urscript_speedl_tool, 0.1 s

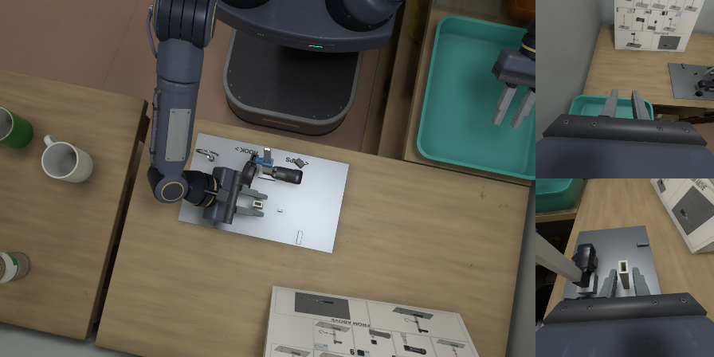R -22 1049 74, 77 61 -16, -21 0 -98, 27. L 441 867 219, -16 64 -75, -98 1 21, 24. Base. Camera 1104, 0 99 12, 100 0 0

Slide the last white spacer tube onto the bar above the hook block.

speedl(in_tool([0.000, 0.000, 0.000, 0.00, 0.00, 0.00]), a=5) # right
rq_move(254) # right
speedl(in_tool([0.000, 0.000, 0.000, 0.00, 0.00, 0.00]), a=5) # left
rq_move(199) # left
set_base([0.000, 0.000, 0.00])
